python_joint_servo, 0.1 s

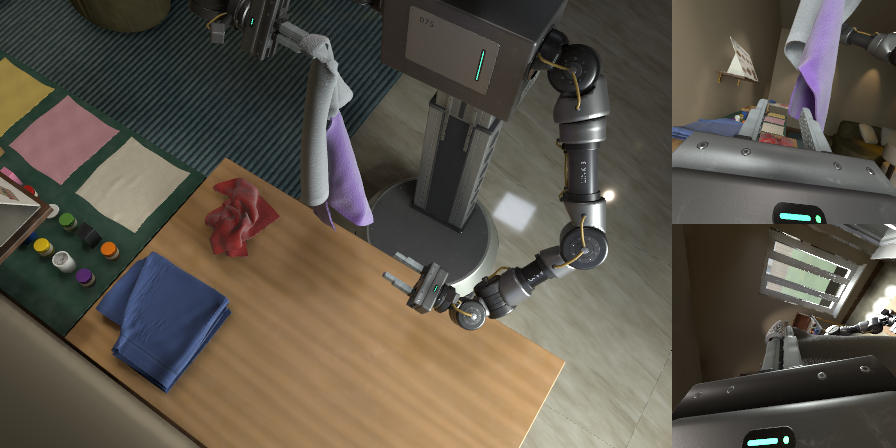R joints 122 47 -87 95 -9 44 -1, 500 -101 1666, 0 100 -8, 50 -7 -86, 2. L joints 43 35 -83 71 27 62 70, 540 113 1100, 8 -94 34, -100 -9 0, 45. Torso joints 923. Base. Camera 1091 356 2482, -37 -27 -89, -54 84 -3
right.servo_j([2.129, 0.822, -1.517, 1.660, -0.151, 0.773, -0.025])
right.gripper.move(0.002)
left.servo_j([0.750, 0.617, -1.446, 1.241, 0.468, 1.081, 1.220])
left.gripper.move(0.045)
torso.move(0.923)
base.move(0.000, 0.000, 0.000)

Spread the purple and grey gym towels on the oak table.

right.servo_j([2.153, 0.801, -1.501, 1.616, -0.165, 0.797, -0.003])
right.gripper.move(0.000)
left.servo_j([0.777, 0.650, -1.455, 1.311, 0.457, 1.036, 1.223])
torso.move(0.905)
